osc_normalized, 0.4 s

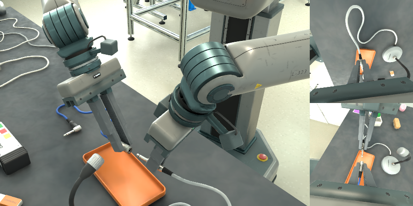R 733 118 100, 3 50 -86, 100 -5 0, 15. L 734 208 100, 0 -37 -93, 100 -1 0, 11. Camera 1125 499 608, -64 -48 -60, -60 80 0

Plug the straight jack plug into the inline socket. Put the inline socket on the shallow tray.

[0.002, 0.007, -0.001, -0.002, 0.007, 0.013, 1.00, 0.006, -0.003, 0.001, 0.000, 0.000, 0.000, 1.00]
